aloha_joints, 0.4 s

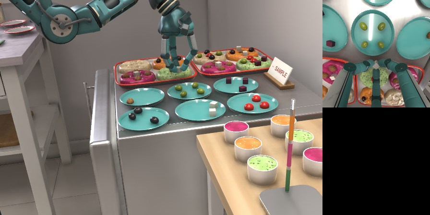R joints -37 28 84 -28 -83 -137, 509 254 912, 0 -1 -100, -99 17 0, 14, tips 0 -15 153, 13 7 153, -14 8 152. Torso joints 727. Base. Camera 601 -752 1235, -14 90 -41, 99 11 -8
[-0.640, 0.493, 1.463, -0.492, -1.451, -2.399, 0.10, 0.000, -0.015, 0.153, 0.013, 0.007, 0.153, -0.014, 0.008, 0.152, 0.727, 0.000, 0.000, 0.000]

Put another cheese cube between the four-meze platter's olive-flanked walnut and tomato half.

[-0.754, 0.552, 1.356, -0.402, -1.337, -2.527, 0.00, 0.000, -0.013, 0.152, 0.008, 0.005, 0.151, -0.010, 0.005, 0.151, 0.727, 0.000, 0.000, 0.000]
